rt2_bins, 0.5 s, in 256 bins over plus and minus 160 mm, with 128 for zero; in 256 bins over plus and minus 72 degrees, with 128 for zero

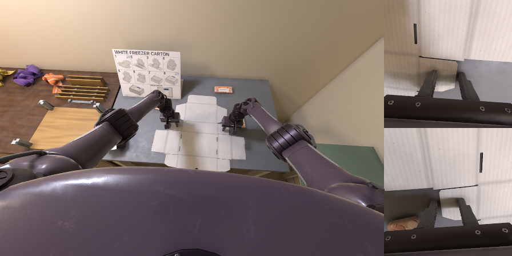R 543 -181 14, 0 7 -100, 1 100 7, 40. L 545 166 14, 1 -7 -100, 0 100 -7, 40. Base. Camera 119 5 836, 45 4 -89, 9 -100 0

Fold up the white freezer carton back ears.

0 129 137 136 128 128 128 163 129 120 136 128 128 128 162 128 128 128
